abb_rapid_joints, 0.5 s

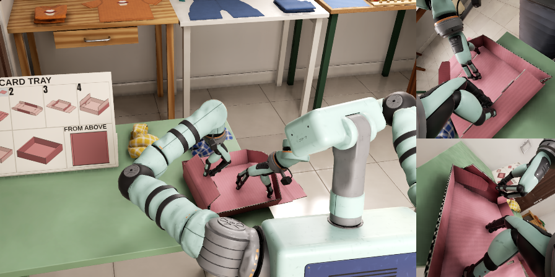R joints 128 37 -116 101 -110 21 -138, 527 57 13, 2 2 -100, 51 86 3, 81, tips 14 -7 102, 18 89 104, 4 90 106. L joints 85 57 -49 96 130 -122 19, 539 192 79, -8 50 -86, -16 85 51, 0, tips 13 -27 104, 17 -36 103, 4 -36 104. Torso joints 125. Base. Camera -542 397 972, 81 -15 -57, -16 -99 3
T_ROB_R: MoveAbsJ [127.6,37.2,-116.4,101.4,-110.0,21.4,-137.8], vmax, fine, tool0;
T_ROB_R: g_MoveTo 80.6;
T_ROB_R: Set_thumb [14.2,-7.3,102.2];
T_ROB_R: Set_index [17.9,89.0,104.3];
T_ROB_R: Set_middle [4.2,89.8,105.6];
T_ROB_L: MoveAbsJ [85.4,56.7,-48.9,96.3,130.1,-122.4,18.9], vmax, fine, tool0;
T_ROB_L: g_MoveTo 0.0;
T_ROB_L: Set_thumb [12.5,-26.5,103.6];
T_ROB_L: Set_index [17.2,-36.3,103.4];
T_ROB_L: Set_middle [3.6,-36.3,104.0];
Set_torso [124.8];
Set_base [0.0,0.0,0.0];

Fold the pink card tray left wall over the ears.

T_ROB_R: MoveAbsJ [127.3,36.0,-117.4,100.4,-107.3,21.3,-139.8], vmax, fine, tool0;
T_ROB_R: g_MoveTo 69.1;
T_ROB_R: Set_thumb [13.3,-6.4,102.2];
T_ROB_R: Set_index [17.9,89.2,104.5];
T_ROB_R: Set_middle [3.2,79.7,107.7];
T_ROB_L: MoveAbsJ [91.1,54.6,-57.9,93.6,132.8,-128.8,24.0], vmax, fine, tool0;
T_ROB_L: Set_thumb [17.3,-59.2,86.7];
T_ROB_L: Set_index [15.1,-20.6,94.3];
T_ROB_L: Set_middle [5.6,-22.4,94.0];
Set_base [0.0,0.1,0.0];
